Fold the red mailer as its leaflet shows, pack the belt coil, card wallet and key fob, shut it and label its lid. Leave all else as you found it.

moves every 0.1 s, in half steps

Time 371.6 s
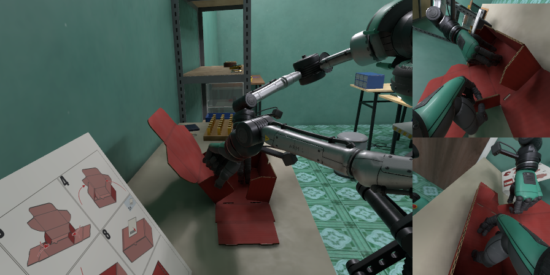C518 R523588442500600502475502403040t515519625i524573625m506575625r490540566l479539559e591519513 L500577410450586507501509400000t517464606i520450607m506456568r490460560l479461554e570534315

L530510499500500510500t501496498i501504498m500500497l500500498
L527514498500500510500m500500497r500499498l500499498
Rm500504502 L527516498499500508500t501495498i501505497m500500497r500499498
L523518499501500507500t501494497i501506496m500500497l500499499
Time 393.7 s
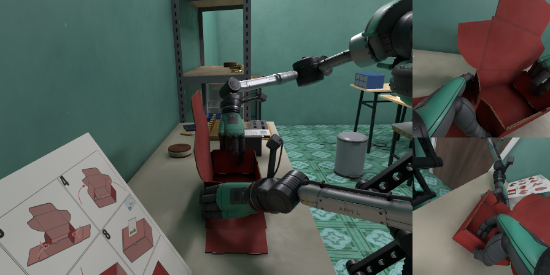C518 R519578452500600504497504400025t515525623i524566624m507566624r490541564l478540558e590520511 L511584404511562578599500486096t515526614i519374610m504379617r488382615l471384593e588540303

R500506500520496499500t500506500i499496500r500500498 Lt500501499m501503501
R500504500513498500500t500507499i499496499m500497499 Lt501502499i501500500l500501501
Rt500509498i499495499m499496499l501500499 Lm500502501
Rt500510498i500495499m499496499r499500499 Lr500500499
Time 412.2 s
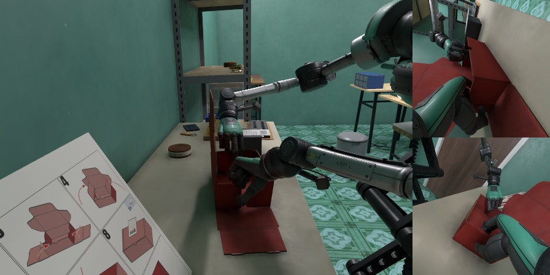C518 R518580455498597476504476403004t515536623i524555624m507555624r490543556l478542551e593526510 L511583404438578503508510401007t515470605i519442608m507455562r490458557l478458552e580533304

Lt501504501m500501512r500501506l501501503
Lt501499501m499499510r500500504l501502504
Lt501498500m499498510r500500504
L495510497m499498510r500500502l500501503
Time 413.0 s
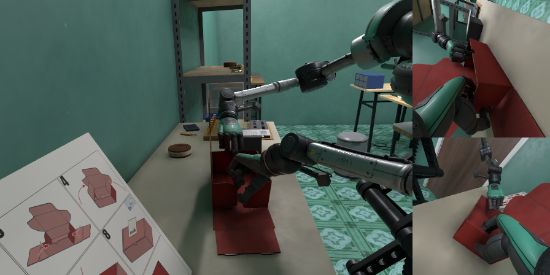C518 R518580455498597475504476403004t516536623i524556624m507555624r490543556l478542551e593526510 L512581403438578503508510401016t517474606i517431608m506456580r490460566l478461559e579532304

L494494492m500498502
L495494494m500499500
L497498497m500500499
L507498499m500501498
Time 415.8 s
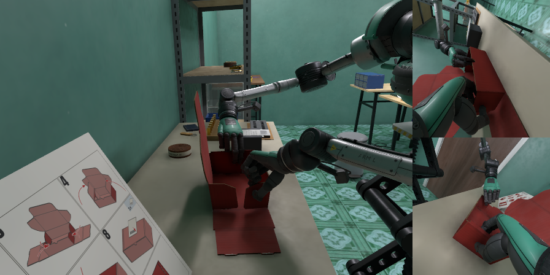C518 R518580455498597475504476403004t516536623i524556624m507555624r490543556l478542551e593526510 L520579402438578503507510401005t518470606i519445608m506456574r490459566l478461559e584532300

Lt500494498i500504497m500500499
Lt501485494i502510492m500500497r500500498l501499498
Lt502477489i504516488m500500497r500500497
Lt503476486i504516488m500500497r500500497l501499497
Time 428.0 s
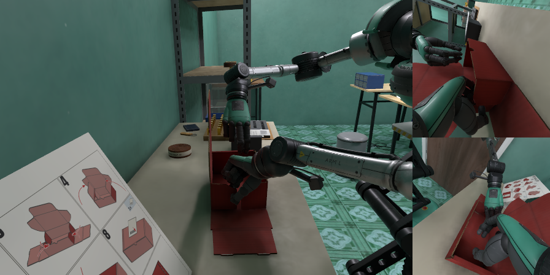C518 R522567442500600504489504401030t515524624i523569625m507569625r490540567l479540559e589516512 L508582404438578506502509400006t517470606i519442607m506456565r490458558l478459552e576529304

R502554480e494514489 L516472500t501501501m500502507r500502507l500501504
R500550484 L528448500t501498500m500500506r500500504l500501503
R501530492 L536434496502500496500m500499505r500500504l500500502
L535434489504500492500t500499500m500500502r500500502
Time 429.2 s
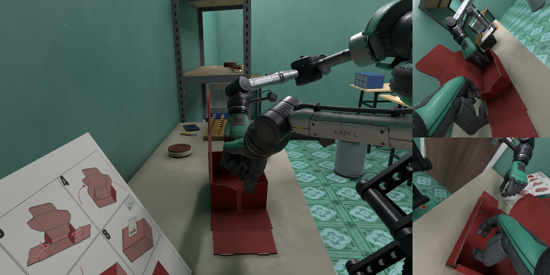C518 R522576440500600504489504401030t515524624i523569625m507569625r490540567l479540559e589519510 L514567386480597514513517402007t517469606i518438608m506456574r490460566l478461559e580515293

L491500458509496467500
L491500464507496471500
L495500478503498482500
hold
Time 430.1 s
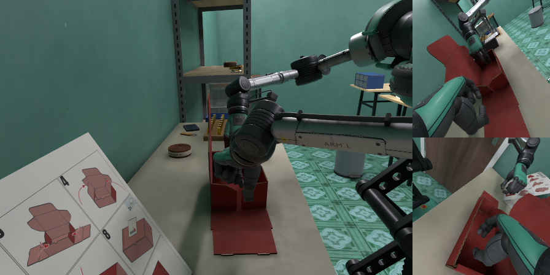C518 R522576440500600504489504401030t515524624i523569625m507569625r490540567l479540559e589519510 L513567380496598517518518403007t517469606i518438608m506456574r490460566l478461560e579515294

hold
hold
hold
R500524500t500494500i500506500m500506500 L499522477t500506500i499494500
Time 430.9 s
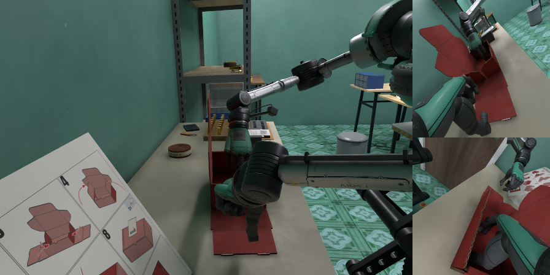C518 R522588439500600504489504401049t515515624i523579625m507579625r490540567l479540559e589523508 L513581369497598517518518403029t515483608i516422608m506456574r490460566l478461560e583516292

R500536500 L500570482
R501526504i500502501 L499556493500500500500t500501499
Rm499503501 L499540498
L497522503
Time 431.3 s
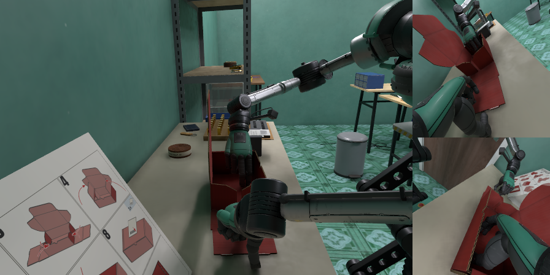C518 R522588439499600502489502401048t515514624i524577625m506577624r490540567l479540559e590525508 L513591367496598518518518403031t516484607i516421608m506456574r490460566l478461560e583521294

Ri500504501m499504501
Ri500505501
Rm500504502 Lt500501500
Ri500505502
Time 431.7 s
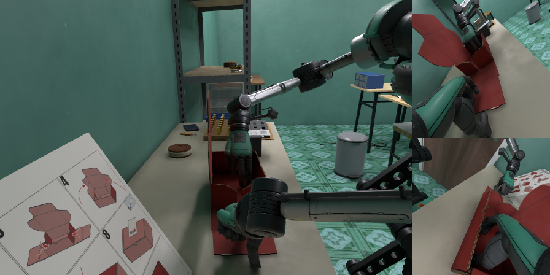C518 R522588439499600501488501401048t515514624i524577625m506578625r490540567l479540559e590525508 L513591367496598517518517403031t516484607i516421608m506456574r490460566l478461560e583521294

Ri500506502m500504502 L496508508
L497508518
Ri500507501m500505501 L496508524t501500500
L498508523
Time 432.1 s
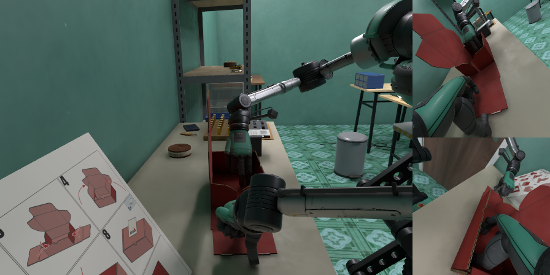C518 R522588439499600501488501401049t515514624i524577626m506579625r490540567l479540559e590525508 L513591370496599516518517403032t516486607i516421608m506456574r490460566l478461560e582522295

Ri501508501 L498508520502500499500
L500508518
L500506518502500499500
Ri500510500 L501502517499500498500t501496499
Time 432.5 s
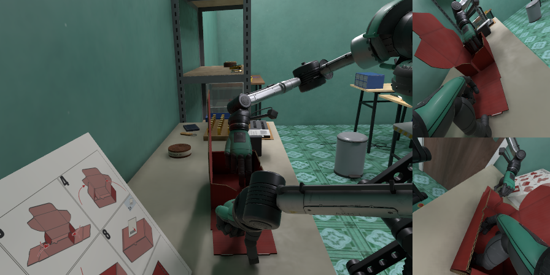C518 R522588439499600502488502401049t515514624i524577626m506579625r490540567l479540559e590525508 L513591370496599515518515403034t515488608i516421608m506456574r490460566l478461560e581522295

L501498517494500499500
Ri500511500 L498492517489500499500t502495499
R501526504i500511501 L498490517482500500500t502494498
Ri500511501 L500488518473500499500t502493497
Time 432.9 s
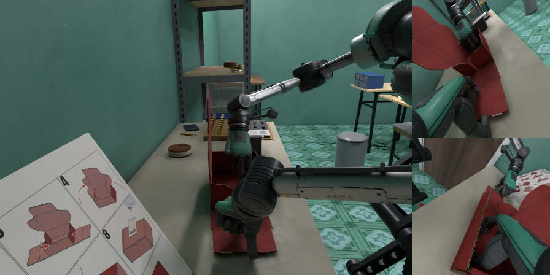C518 R522588439499600502489502401049t515514624i524577625m506580625r490540567l479540559e590525508 L513590370496600503518504402034t515488609i516421608m506456574r490460566l478461560e579520296

Ri500512501 L500486518467500498500
Rm500503502 L498484520466500499500t502493496
Ri499512501 L498484523464500501500t502493496e462484526
Ri499513501 L499486524464500501500t502493496
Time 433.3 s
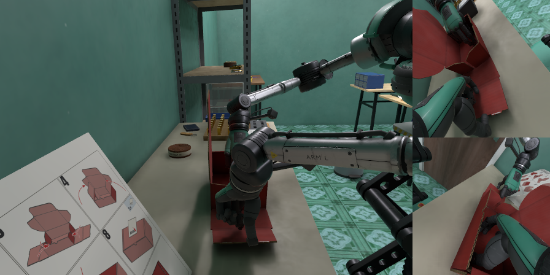C518 R522588439499600502489502401050t515514624i524577625m506580625r490540567l479540559e590525508 L513587371496597477518478404032t516486608i516421608m506456574r490460566l478461560e574517299

L496492521477498501500t502493495
hold
Ri500512500 L500500513
L500500513
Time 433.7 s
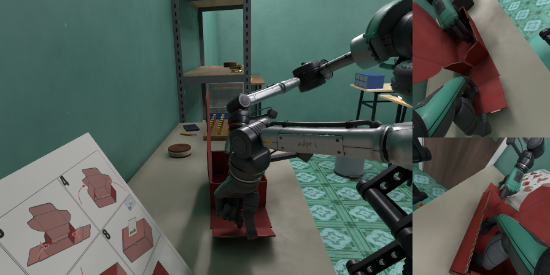C518 R522588439499600502489501401050t515514624i523579625m506579625r490540567l479540559e590525508 L513586371495595471518472406029t516483607i516421608m506456574r490460566l478461560e571516302

hold
L500500516502500499500t501497498i501503500
Rm501504502 L500496518513502500500t500499499i501505500
Ri501512501 L501490520524502498500
L501486517530502499500t500500499i500505500
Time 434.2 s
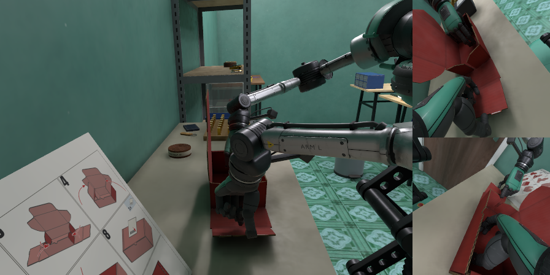C518 R522588439499600501488501401050t515514624i523579625m506579625r490540567l479540559e590525508 L513585372496598479517480404030t515486608i517425608m506456574r490460566l478461560e572516300

Ri501512500 L500486513532502497500i501505500
Rm500504501 L500488510532502497500t501499500i501505500
L499488508532500497500t501498499i500505500
L501490507532500497500i500505500
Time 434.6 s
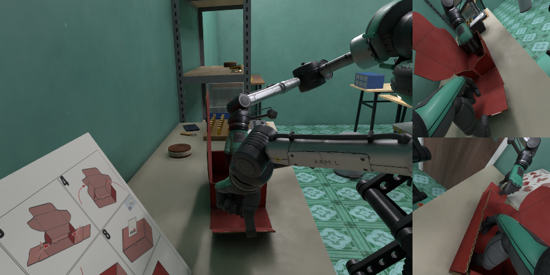C518 R522588439499600501488501401051t515514624i524581625m507579625r490540567l479540559e590525508 L513582374497600501515502401029t514487609i517432608m506456574r490460566l478461560e577517296

L501490507531502500500t501498500i500505500
L501492507531502500500i501505500
Ri500509500 L501494507532502497500i501505500
Ri500508500 L501496507532502497500t502499500i501505500
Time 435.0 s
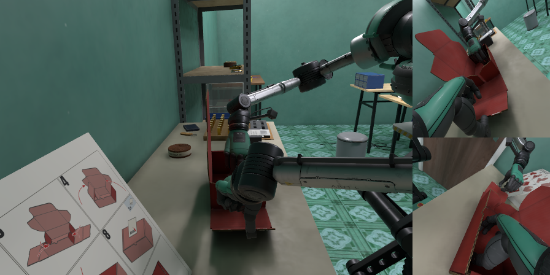C518 R522588439499600501488501401052t515514624i524583625m507579625r490540567l479540559e590525508 L513579375497597523514523404026t514488609i518438608m506456574r490460566l478461560e581519294

Ri500507501m499504502 L500496510530502499500i500505500
Ri500506501 L502498512526502500500i500505500
Ri500506501 L501500514518502500500t501498500i500505500
Ri501505500m500505501 L503502516510502500500i501505500
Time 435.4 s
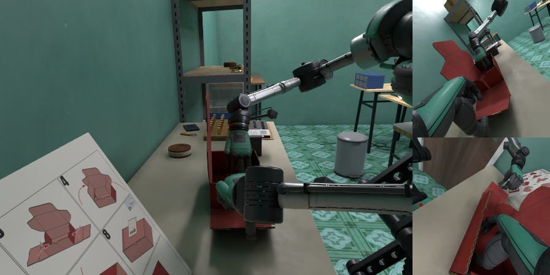C518 R522588439499600501488501401051t515514624i523582626m506578626r490540567l479540559e590525508 L513577375497592538512538408024t514488609i518443608m506456574r490460566l478461560e584522294

L501504517i501505499
Ri501505500m500506501 L501506517503502497500t502491499i501505497m500500499r500500499l501500499e494500505
L503508516502502499500t503481496i503512492m500500497r500500497l501500498
Ri501504501 L501510520493506501500t504473492i504517486l501500497
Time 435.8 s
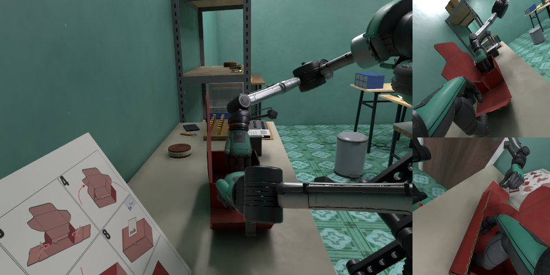C518 R522588439499600501488501401051t515514624i524582625m506578625r490540567l479540559e590525508 L514576375497592540512540409011t515480606i520451605m506456573r490460565l479460559e583521294

Ri501503501 L500510526483508501500t504475491i504518487m500500497r500500497
Rm500507501 L500506531473506502500t504480494i502510494m500500497r500500497l500500498
Ri501502501 L499504537467502498500i502511493m500500497r500500497l500500498
L497508541465502495500i503514490m500500497r500500497l500500498
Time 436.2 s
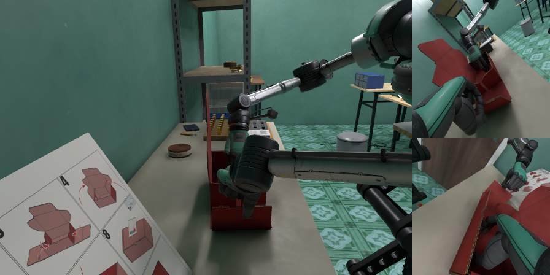C518 R522588439499600501488501401053t515514624i524582626m506581625r490540567l479540559e590525508 L514575380498597523508523403000t514465603i521456603m507456569r490460561l479460555e578519296

Ri501501500m500504501 L497512544465502495500t505485493i503512490m500500497r500499497l501499498
Ri501500500m500502501 L497518541466500497500t505484492i503513489m500500497l500499498
L496524539466500497500t506484490i504514487m500500497r500499498l500499498
Ri501499501m500501502 L495526535472500497500t506484490m500500497r500499498l500499498
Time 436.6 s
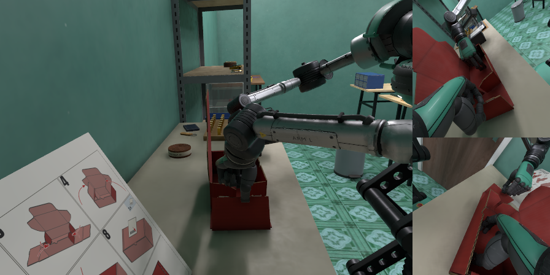C518 R522588439499600501488501401053t515514624i524582625m506582625r490540567l479540559e590525508 L515575388500600502507502400000t514463603i520455605m507456566r490459558l479459553e569517304

L496528529477498498500m500499498
Ri500499501m500500502 L494522515487498500500r500499499
Ri500499500m500500501 Lt506484490m500499499
Ri500498500 Lr499499499
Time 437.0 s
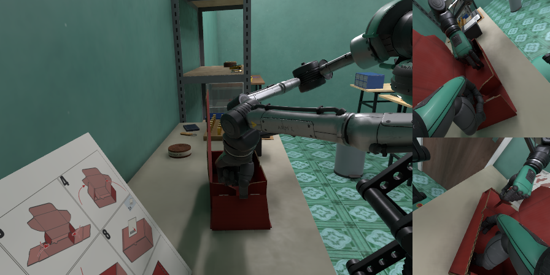C518 R522588439499600501488501401052t515514624i524581626m506581626r490540567l479540559e590525508 L515578393500599488508488401000t514462603i520455605m507455563r490458557l478458552e565517310

Rm500500501 Lr499499499l500500499
Rm500500501 L496512493499500498500
hold
Ri500498500m500500501 L495510494t506484491
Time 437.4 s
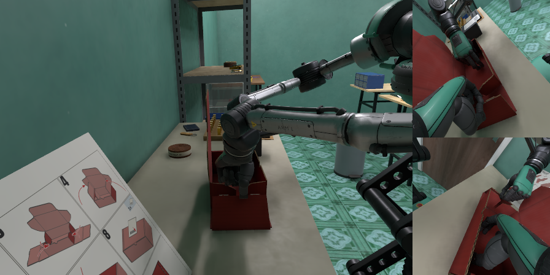C518 R522588439499600501488501401051t515514624i524580625m506581625r490540567l479540559e590525508 L515578393500599488508488401000t514462603i520454605m507455563r490457556l478458551e565517310

L496500493503500500500t504492495i501505494m500500502r500501502l500501501e502492490
Rm500499501 L498488491508500501500t503507503i498484502m500502506r500502507l501502505
Ri500498500 L497474484513500500500t501518503i496471503m500503508r500502506l501503506
L498464476518500500500t499521505m499501508l501501506
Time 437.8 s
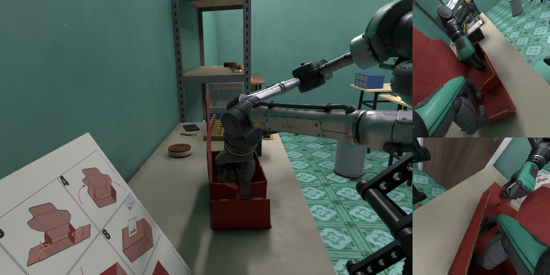C518 R521588438499600501488501401050t515514624i524579625m506579625r490540567l479540559e590525508 L515574390500600495508495400013t516473606i518434608m507457570r490460562l479461556e566516306

L498470460521500501500t499515502i497482501m499500506r500500502l500500504
Ri500498501 L495480447521500501500t500508500i499492500r500500502
L496496441523500499500r500500502l500500502
L496510444524500501500r500500502
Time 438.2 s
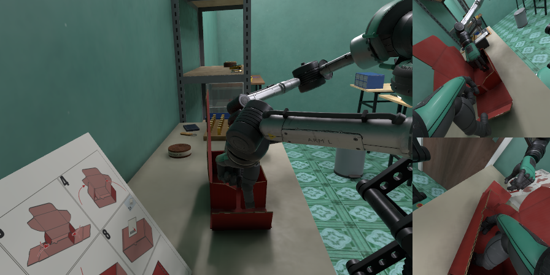C518 R522588438499600501488501401050t515514624i524579625m506579625r490540567l479540559e590525508 L514570380499599512507512401030t516485607i516422608m506457574r490460564l478461559e575515297

L497524458520500502500r500500502
L498532476514500501500
L496534493510500500500
L497532503510500500500
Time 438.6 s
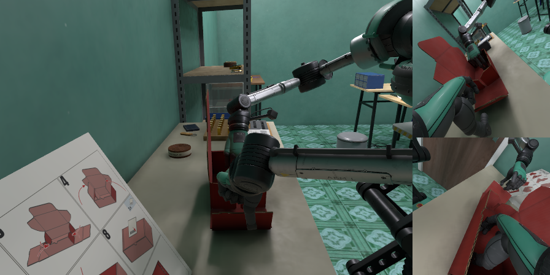C518 R522588438499600501488501401050t515514624i524579626m506579625r490540567l479540559e590525508 L514576375498597523507523403031t516485607i516422608m506457574r490460566l478461560e580517294

L499528508
L499522508
Rm500501501 L497512505
hold
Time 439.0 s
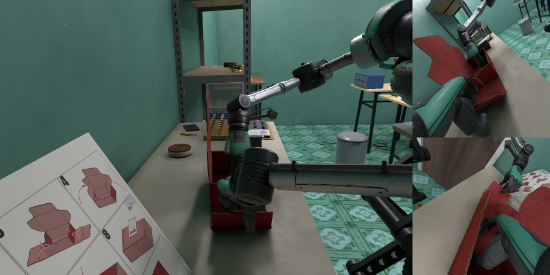C518 R522588438499600501488501401050t515514624i524579626m506579625r490540567l479540559e590525508 L514580377498597525507525403031t516485607i516422608m506457574r490460566l478461560e580520295

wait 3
L497502503
L494502502
hold
Ri500498500
hold
hold
Lt501495499i500505500
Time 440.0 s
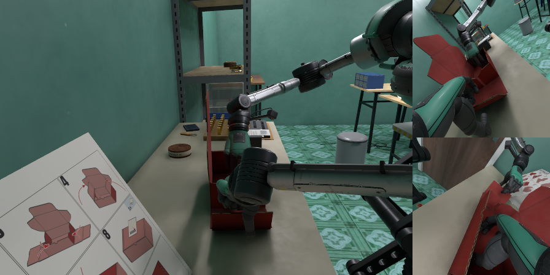C518 R522588438499600501488501401050t515514624i524579625m506579625r490540567l479540559e590525508 L514580377498597524507524403031t516485607i516422608m506457574r490460566l478461560e580520296

Rm500501501 L497500500
L497498503497500500500i501505500
Lt501496500i501505500
L498498507496500498500i501505500
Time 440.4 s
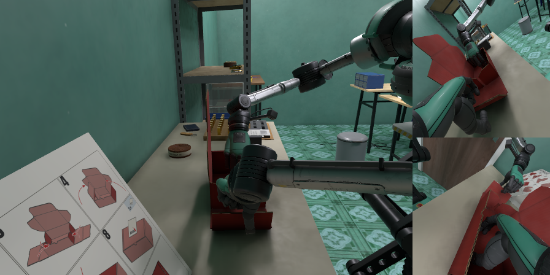C518 R522588438499600501488501401050t515514624i524579625m506579625r490540567l479540559e590525508 L514579377498597523507523403023t516480606i517427608m506457574r490460566l478461560e579520296

L498498507494500499500i500505500
L496498508494500499500t500498500i500505500
L496500508494500499500t500497500i500505500
L498500510t500496500i501505500
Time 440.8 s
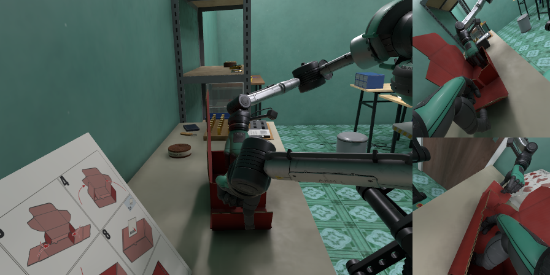C518 R522588438499600501488501401050t515514624i524579625m506579625r490540567l479540559e590525508 L514579378498598519507520402016t517476606i517434608m506457574r490460566l478461560e578519296

L498498510496500498500t501496500i501505500e493490501
L498498507494500499500t501496500i501505500
L498498507494500499500t500496500i500505500
L499500508496500498500t500496500i500505500
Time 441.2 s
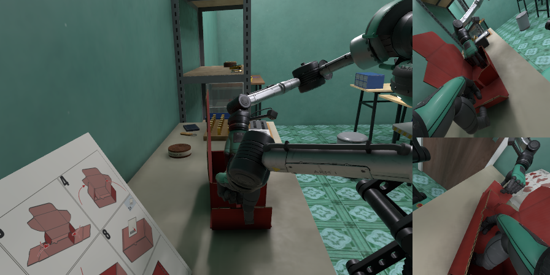C518 R522588438499600501488501401050t515514624i524579625m506579625r490540567l479540559e590525508 L514578380499599516507516402008t518472607i518440608m506457574r490460566l478461560e576518297

L496496511494500499500t500496500i500505500
L496478521489500499500t500502500i501506500
Ri499498500 L498458535482500497500i501506499
L497450547477500498500t500498498i500502498
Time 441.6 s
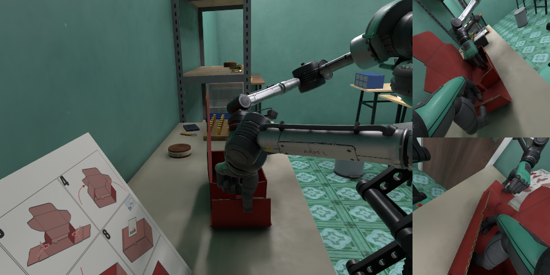C518 R522588438499600501488501401050t515514624i524579625m506579625r490540567l479540559e590525508 L514574384500600508507508401005t517472607i519446608m506457574r490460566l478461560e573516299

L498452554476500499500t501488495i501507494m500500498r500500498l501500498
Rm500501501 L498458561475500497500t501486495i502508494m501500497r500500497l501500497
L496466565475498497500t501489496i502508496m500500497
L497476569477500498500t499501503i499498504m500499502r500500502l500500501
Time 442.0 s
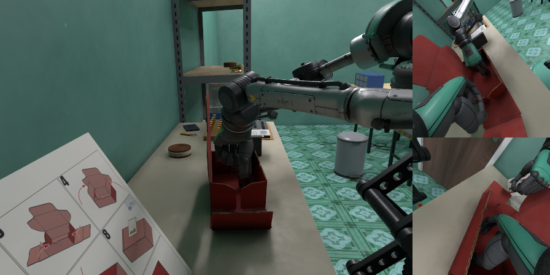C518 R522588438499600501488501401050t515514624i523579625m506579625r490540567l479540559e590525508 L514564395501599490508490401000t518462604i520451605m506457571r490460563l479461557e563512309

Ri500498501 L497484572477500498500t499499503e452480573
L497494569477500498500t500498502l500500502e455480578
L497500559483500498500t500495500
L499500514498500501500t501497498i501503498
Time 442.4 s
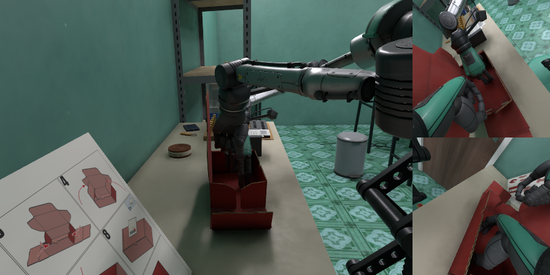C518 R522588438499600501488501401051t515514624i524580625m506580625r490540567l479540559e590525508 L515562408502597476508476403000t517461607i519448608m506456573r490460566l479461559e554509325

L498496466515500503500t502488492i503512491m500500498r500500498l500500498
L497498430530500502500t501492495i502509494m500500497r500500497l501500497
Rm500500501 L497504417535500502500t500497498i500504498m500500497r500500497l501499497
Ri500497500m500500501 L498514424535500502500t500499500i500501500m500500497r500500497l501499497
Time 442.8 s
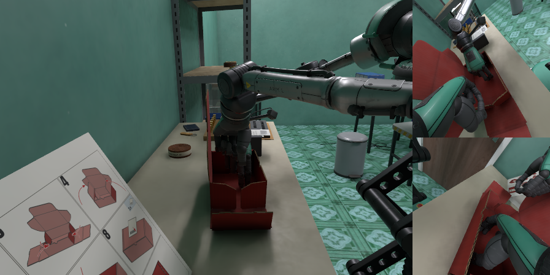C518 R522588438499600501488501401050t515514624i524579626m506579625r490540567l479540559e590525508 L515562398500600492508492401000t517460606i519450607m506456571r490460563l479461557e562512310

L497518440533500502500t500500499m500500497r500500497
L495512465518500500500m500500497l500500498
L495506488506500501500r500499498l500500499
Lr500499499
